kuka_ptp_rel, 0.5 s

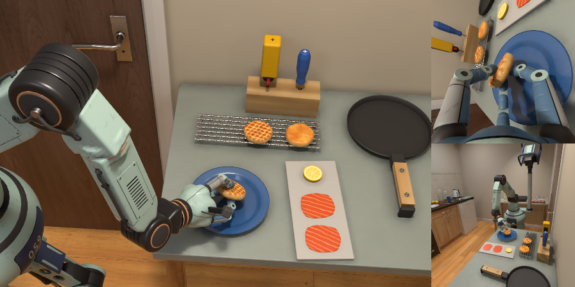R joints 8 34 125 112 59 13, 492 122 54, 53 72 -45, -25 -37 -89, 20, tips 0 -20 145, 14 9 144, -15 9 145. Torso joints 263. Base. Camera 560 -564 1039, -9 64 -76, 99 14 0

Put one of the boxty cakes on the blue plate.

PTP_REL {A1 -0.93, A2 0.06, A3 -0.10, A4 -0.76, A5 -5.87, A6 0.95}
GRIP(16.2)
